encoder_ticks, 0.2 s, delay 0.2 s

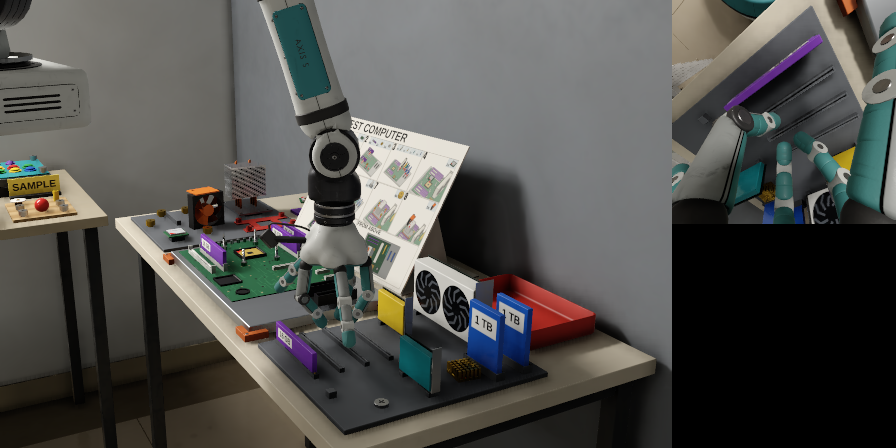R joints 38 58 104 0 18 -28, 440 -292 75, -1 0 -100, 99 -15 -1, 23, tips 0 -20 147, 113 -37 129, 11 16 146, -11 16 147, -113 -37 129. Torso joints 862. Base. Camera -219 -1173 555, 58 76 -29, 80 -60 0
2475,2712,3234,2043,2248,1725,23,0,-20,147,113,-37,129,11,16,146,-11,16,147,-113,-37,129,862,0,0,2048

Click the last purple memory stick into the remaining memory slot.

2476,2710,3237,2044,2246,1723,23,0,-20,147,113,-37,129,11,16,146,-12,16,147,-113,-37,130,862,-44,24,2048
